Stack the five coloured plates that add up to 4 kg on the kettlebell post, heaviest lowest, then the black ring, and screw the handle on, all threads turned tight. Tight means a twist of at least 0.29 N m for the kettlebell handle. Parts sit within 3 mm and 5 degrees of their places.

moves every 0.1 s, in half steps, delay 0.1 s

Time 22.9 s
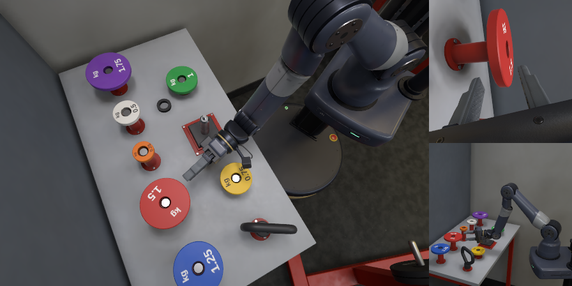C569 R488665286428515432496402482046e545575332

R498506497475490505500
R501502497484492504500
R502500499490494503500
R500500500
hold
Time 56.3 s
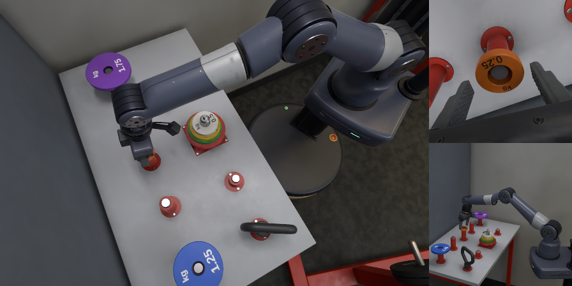C569 R455667306484599494533500406075e541580335

R503512501
R501502502
hold
R501498502500500500474
hold
R503498501
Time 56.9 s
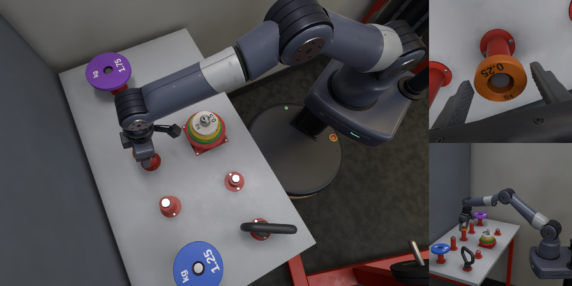C569 R455669306484599494533500406066e540581335

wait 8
R503498501
hold
hold
R503476501
R506458503
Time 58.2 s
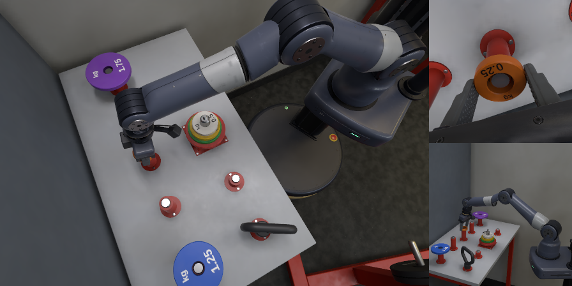C569 R455668306484599494533500406060e541580335

R520458512
R540472523500502500500
R561474535500504500500
R580474545500504500500
R587476550500504500500
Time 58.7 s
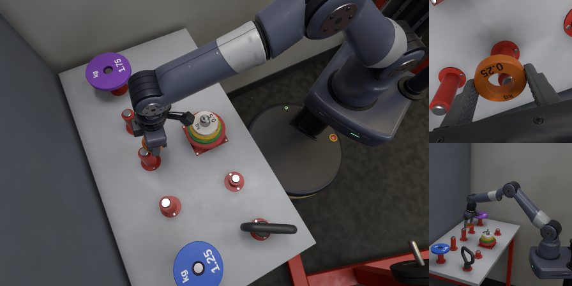C569 R468659313484598495531500405060e551564339

R588476551500506500500
R588476551500506500500
R588478551502504499500
R585484549502504499500
R575492543499504498500
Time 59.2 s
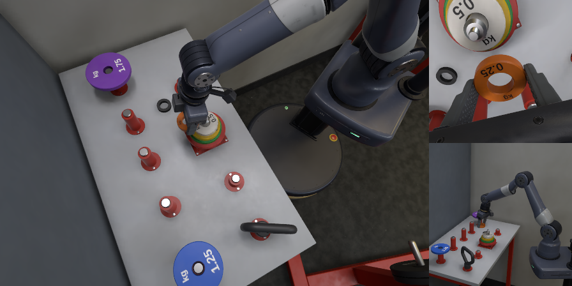C569 R492654327483598496526500404060e568546347

R551504529
R530514517502502499500
R514512508502502499500
hold
hold
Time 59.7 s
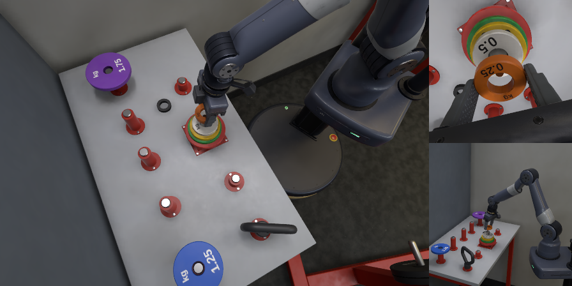C569 R499656331484599496525500403060e572543349

hold
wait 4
R498516501
R498534501
R500538500
R500534500
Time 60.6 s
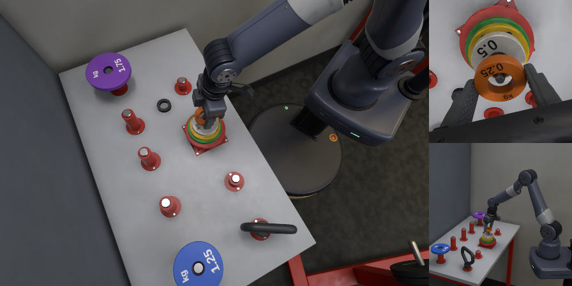C569 R499662331484599496525500403060e568546348

R500532500
R501532502500500500512
R503520501
R503506501
hold
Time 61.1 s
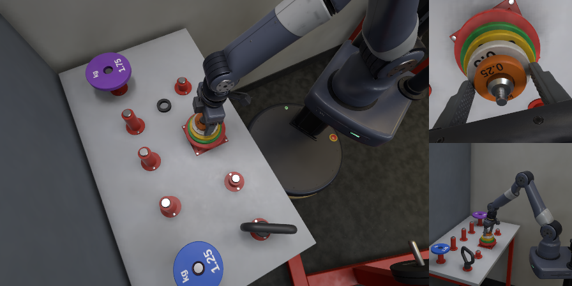C569 R499669331484599496525500403072e564548347

hold
R497474504
R491448508500502500500
R473450522499504498500
R453470535501506497500
R437498547501506497500
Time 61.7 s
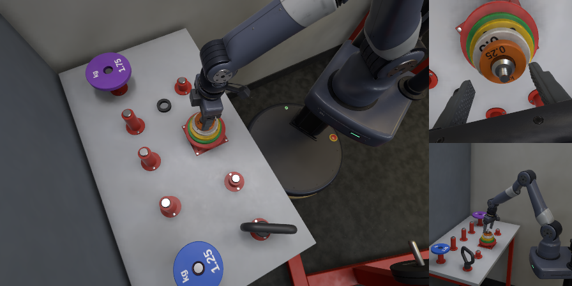C569 R495661334484599496523500403072e566547350

R426518553500506496500
R426530555502508495500
R427538554503508496492
R430546551501508497500
R433552549501508497500
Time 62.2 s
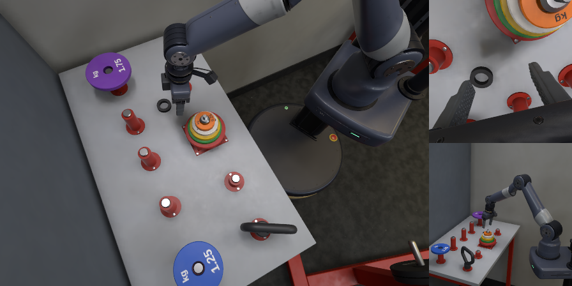C569 R475668349489599498516500401066e549562356

R446558539501506497500
R459564532501506497500
R476558518502506499500
R491542508
R498522501
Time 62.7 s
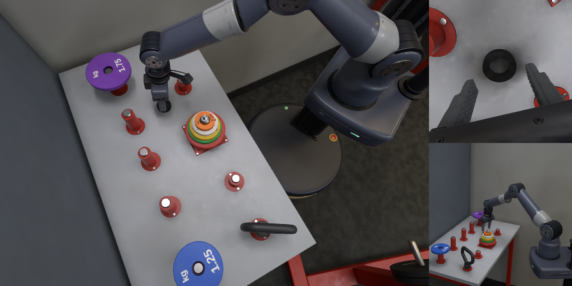C569 R463684357492600499510500400064e538578359

R503506501
hold
hold
hold
hold
R502510499
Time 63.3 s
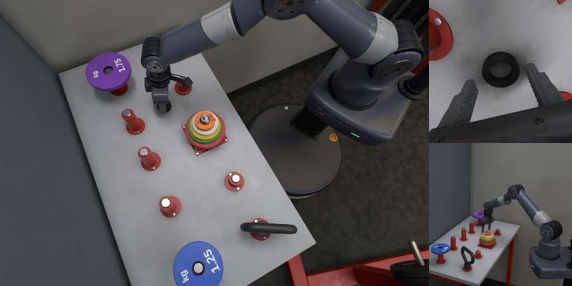C569 R463686357491600499510500400064e538578359

R501522497
R501526497
R500522500
R501510502
hold
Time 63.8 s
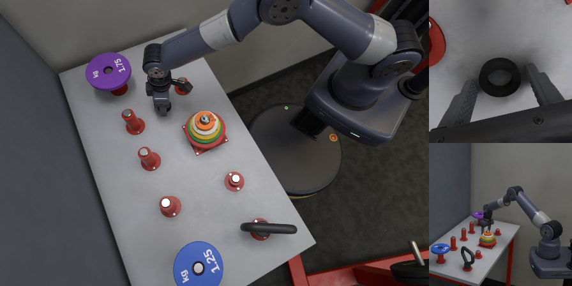C569 R463691357491600499510500400064e536582359

hold
R502498499500502500474
hold
hold
hold
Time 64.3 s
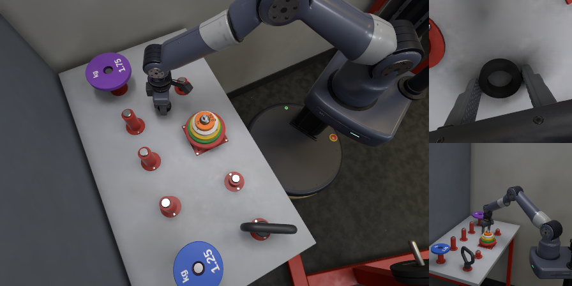C569 R463691357491600499509500400046e536582359

hold
hold
R503498501500500500492
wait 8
R502466499500498500500
R503432498500496500500
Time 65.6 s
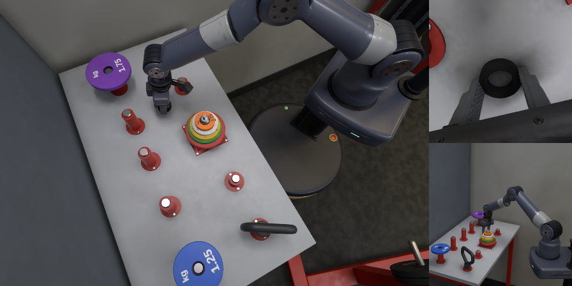C569 R463689357492600499510500400045e537580359

R510408494500492500500
R520402487500490500500
R535404476500490500500
R550416467499490498500
R567430456499490498500
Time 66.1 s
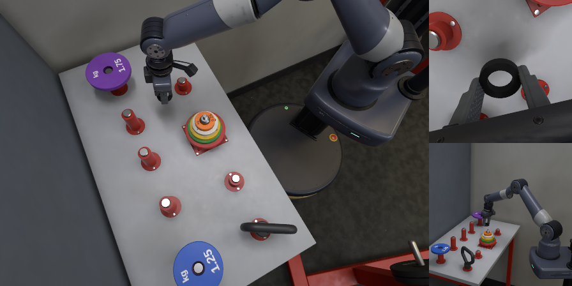C569 R470664352491600498518500402045e548562357

R576448448500490500500
R582464442500490500500
R584476441499490498500
R579484444499490498500
R575492449500490500500
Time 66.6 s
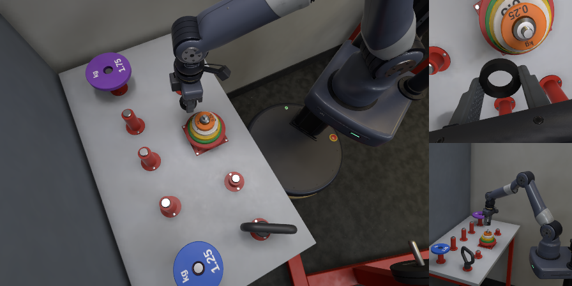C569 R491654337492600497528500404045e565547351

R554506465
R530514481499496498500
R513512490
hold
hold
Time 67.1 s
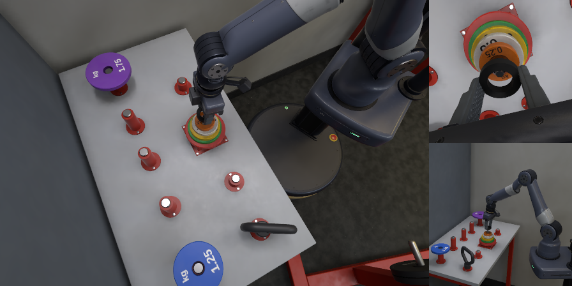C569 R499657331492600497531500405045e569545348

hold
R499518503
R499536503
R498540501
R500532500501500502516
R503518501
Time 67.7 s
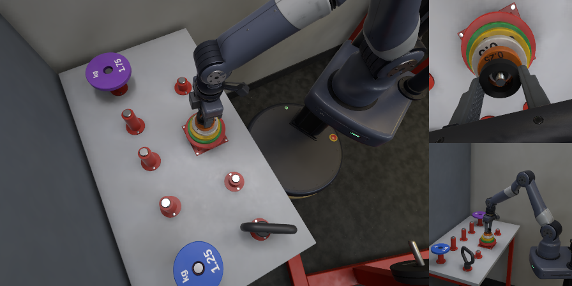C569 R499664331492600497531500405046e565548348

R503506501
hold
hold
hold
R504468495499504498500
R510440485499508498500
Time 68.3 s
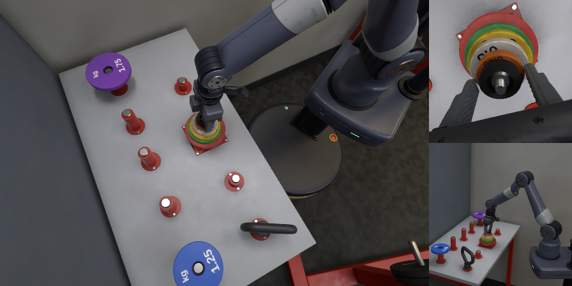C569 R499665331492600497531500405061e566548348

R525436459499510498500
R540448432498512497500
R550464413500512496500
R554480408500510496476
R553490406498510497500
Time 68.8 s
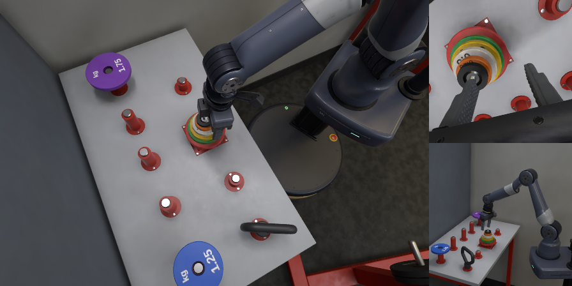C569 R508651315494600498521499402061e576542342

R553496406498510497500
R551500407500510496500
R553500406500510496500
R553500406498510497500
R551500407498510497500
